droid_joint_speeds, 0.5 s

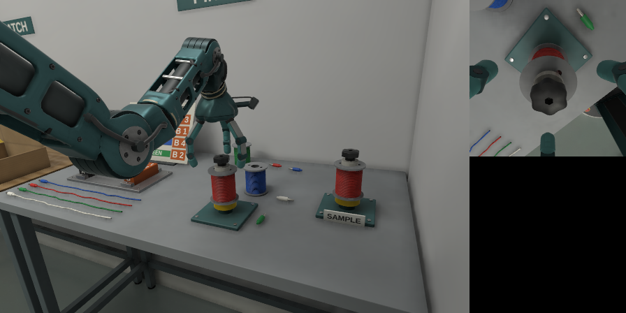R joints -15 40 82 9 -83 168, 613 165 155, 0 0 -100, -87 -50 0, 112, tips 0 -65 153, 56 32 153, -56 32 153. Torso joints 699. Base. Camera 152 -329 377, 68 66 -31, 68 -73 -6

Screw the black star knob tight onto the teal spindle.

[0.03, 0.02, -0.04, 0.17, -0.03, -0.23, 0.28, 0.000, 0.014, 0.000, -0.009, -0.004, 0.000, 0.009, -0.005, 0.000, 0.000, 0.000, 0.000, 0.000]
